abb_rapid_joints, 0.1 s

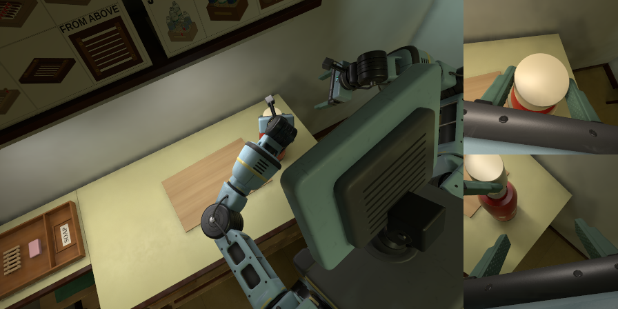R joints 124 63 -71 120 -98 90 12, 503 -288 1159, 56 7 -83, 59 -73 34, 94. L joints 103 1 -70 87 -136 75 45, 581 -146 1072, 60 -43 -67, -58 -81 0, 69. Torso joints 432. Base. Camera 177 263 1853, 43 -23 -87, -62 -78 -10
T_ROB_R: MoveAbsJ [124.1,63.1,-70.7,119.8,-97.8,90.1,11.9], vmax, fine, tool0;
T_ROB_R: g_MoveTo 94.1;
T_ROB_L: MoveAbsJ [103.3,0.9,-69.5,86.9,-136.1,74.8,44.9], vmax, fine, tool0;
T_ROB_L: g_MoveTo 69.0;
Set_torso [432.2];
Set_base [0.0,0.0,0.0];

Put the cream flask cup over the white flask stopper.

T_ROB_R: MoveAbsJ [124.1,62.9,-70.6,119.7,-97.8,90.3,-15.7], vmax, fine, tool0;
T_ROB_L: MoveAbsJ [101.6,0.4,-70.9,87.0,-138.1,73.7,46.0], vmax, fine, tool0;
T_ROB_L: g_MoveTo 59.6;
Set_base [0.1,0.0,0.0];
